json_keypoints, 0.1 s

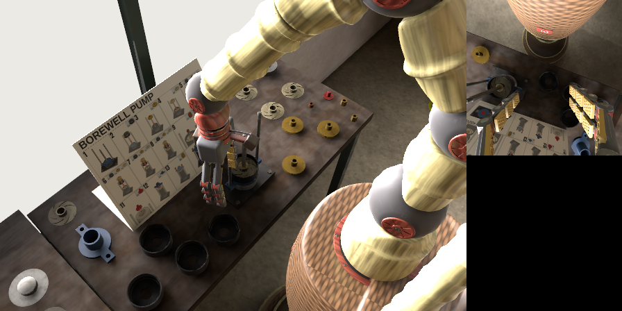R 397 36 225, -11 1 -99, -25 97 4, 102. Base. Camera 82 470 1060, 33 -49 -81, -84 -55 -1
{"arm": {"points": [410.4, 35.6, 343.9, 412.0, -22.6, 222.5, 381.7, 95.6, 226.8]}, "base": [0.0, 0.0, 0.000]}

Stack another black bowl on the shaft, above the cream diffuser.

{"arm": {"points": [402.6, 44.5, 288.0, 416.5, -11.6, 166.4, 372.8, 102.3, 170.1]}}
